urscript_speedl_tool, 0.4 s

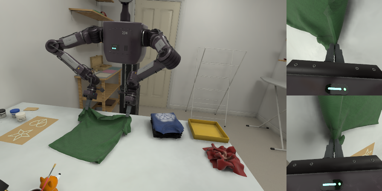R -361 463 938, -12 88 -45, -23 -47 -85, 3. L -71 462 872, -12 88 -45, 23 47 85, 3. Base. Camera 548, 2 34 94, 100 -7 0

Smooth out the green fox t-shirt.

speedl(in_tool([0.001, -0.088, 0.020, 0.06, 0.00, 0.00]), a=5) # right
rq_move(245) # right
speedl(in_tool([-0.002, 0.090, 0.020, -0.07, 0.00, 0.00]), a=5) # left
rq_move(255) # left
set_base([0.000, 0.000, 0.000])
